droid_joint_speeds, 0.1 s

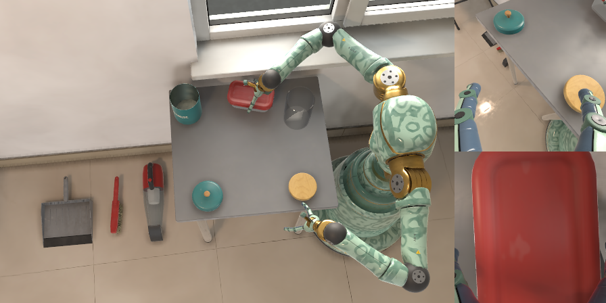R joints 86 61 -90 97 62 -66 149, 490 -282 58, 39 -11 -91, -27 -96 0, 83, tips 0 -65 86, 0 65 87. L joints 31 85 -21 129 89 -46 89, 399 210 178, 56 -50 -66, -66 -75 0, 83, tips 0 50 96, 0 -49 97. Torso joints 271. Camera 588 570 1839, 0 -34 -94, -100 8 -3

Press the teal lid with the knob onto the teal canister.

[0.06, -0.02, 0.04, 0.02, 0.04, -0.09, 0.00, 0.00, 0.000, 0.000, 0.000, 0.000, 0.000, 0.000, 0.00, 0.00, 0.00, 0.00, 0.00, 0.00, 0.00, 0.00, 0.000, 0.000, 0.000, 0.000, 0.000, 0.000, 0.000]
